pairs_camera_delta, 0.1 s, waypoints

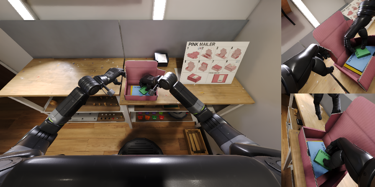R 24 -42 663, -16 42 89, -71 -67 19, 25, tips 15 26 124, 21 66 126, 4 66 125, -12 67 122, -27 69 109. L -119 -92 611, 27 15 95, -48 88 0, 35, tips 15 -21 124, 20 -71 125, 4 -72 125, -12 -73 122, -27 -75 109. Base. Head 0 54. Camera 587, 0 -56 -83

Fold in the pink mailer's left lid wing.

R: position x=+3 y=+9 z=+9 rotation rx=-0.3 ry=+1.1 rz=-0.2 grip=+17 thumb thumb_x=-1 thumb_y=-17 thumb_z=+1 index index_x=+0 index_y=+0 index_z=+0 middle middle_x=+0 middle_y=+0 middle_z=+0 ring ring_x=+0 ring_y=+0 ring_z=+0 little little_x=+0 little_y=+0 little_z=+0 | L: position x=+40 y=-8 z=+6 rotation rx=+3.1 ry=-8.8 rz=-15.7 grip=+1 thumb thumb_x=+0 thumb_y=+0 thumb_z=+0 index index_x=+2 index_y=-3 index_z=+1 middle middle_x=+0 middle_y=+0 middle_z=+0 ring ring_x=+0 ring_y=+0 ring_z=+0 little little_x=+0 little_y=-1 little_z=+0 | base forward=+1 left=+0 turn_left=+0.0 | head pan=+0.6 tilt=-0.1
